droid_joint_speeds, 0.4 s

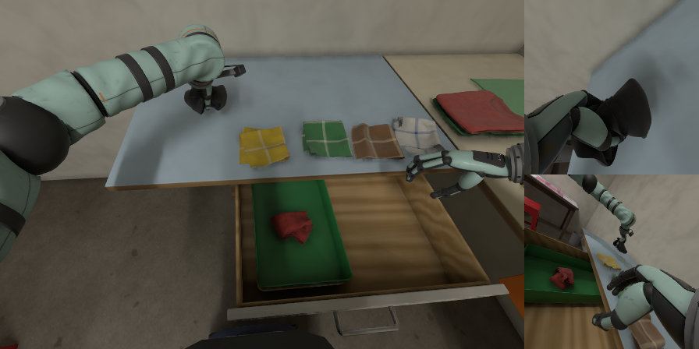R joints -15 84 30 114 146 -64 -27, 425 -354 218, 3 31 -95, 63 73 26, 44, tips 12 11 105, 18 67 105, 4 68 105. L joints 102 31 -75 57 82 -93 107, 735 96 196, 1 0 -100, -89 -45 -1, 14, tips 13 -26 104, 17 -50 105, 4 -54 104. Torso joints 128. Base. Head -5 38. Camera 226 -9 568, 57 -7 -82, -8 -100 2

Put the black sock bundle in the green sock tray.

[0.00, 0.00, 0.01, 0.00, 0.00, 0.00, 0.00, 0.46, 0.000, 0.000, 0.000, 0.000, 0.000, 0.000, 0.000, 0.000, 0.000, 0.00, 0.02, 0.00, 0.05, 0.00, -0.01, 0.01, 1.00, 0.000, 0.000, 0.000, 0.000, 0.000, 0.000, 0.000, 0.000, 0.000, 0.000, 0.000, 0.000, 0.000, 0.00, 0.00]
